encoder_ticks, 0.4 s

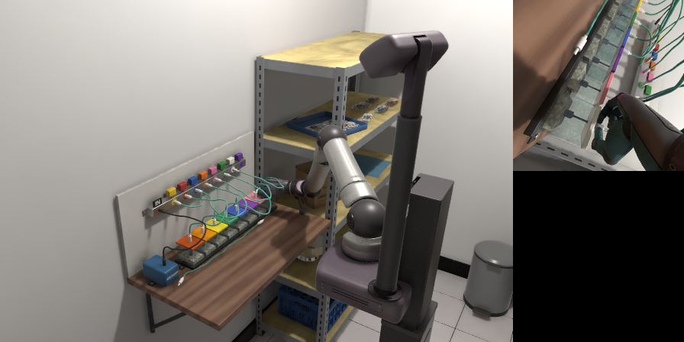R joints 44 68 -2 77 -65 -64 -46, 661 -363 959, 86 -44 -25, 46 88 6, 1, tips 15 35 107, 18 56 110, 7 45 63, -10 43 56, -22 42 51. Torso joints 760. Base. Camera -328 1153 1854, 51 -76 -41, -83 -56 0
2548,2824,2025,2919,1309,1315,1530,1,15,35,107,18,56,110,7,45,63,-10,43,56,-22,42,51,760,0,0,2048

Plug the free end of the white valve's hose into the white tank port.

2550,2823,2024,2921,1309,1314,1530,10,16,30,107,17,66,108,7,44,69,-10,42,59,-22,41,54,760,0,0,2048
